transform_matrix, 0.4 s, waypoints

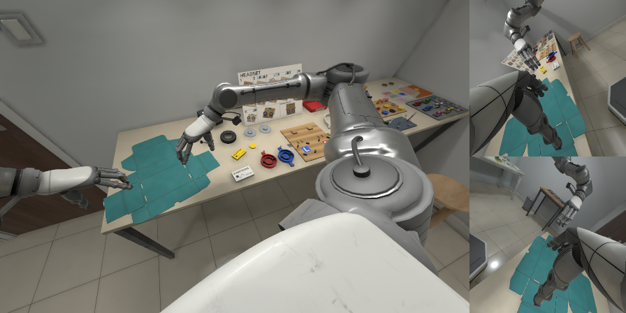R 516 -151 182, 0 14 -99, 0 99 14, 104, tips 9 -10 133, 25 112 135, 7 113 135, -11 113 131. L 518 155 182, 0 -14 -99, 0 99 -14, 102, tips 9 10 133, 24 -112 135, 6 -103 136, -11 -108 132. Base. Camera 120 -43 627, 53 -36 -76, -56 -83 0
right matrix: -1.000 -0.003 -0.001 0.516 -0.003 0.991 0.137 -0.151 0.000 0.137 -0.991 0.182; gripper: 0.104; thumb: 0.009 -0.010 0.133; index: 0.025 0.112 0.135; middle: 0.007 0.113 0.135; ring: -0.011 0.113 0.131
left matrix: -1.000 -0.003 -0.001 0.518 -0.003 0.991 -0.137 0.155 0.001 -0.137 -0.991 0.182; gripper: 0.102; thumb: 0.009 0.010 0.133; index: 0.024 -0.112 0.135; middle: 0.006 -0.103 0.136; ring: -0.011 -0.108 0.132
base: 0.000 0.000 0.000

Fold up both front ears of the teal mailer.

left gripper: 0.073; index: 0.017 -0.112 0.134; middle: 0.007 -0.047 0.085; ring: -0.011 -0.043 0.074
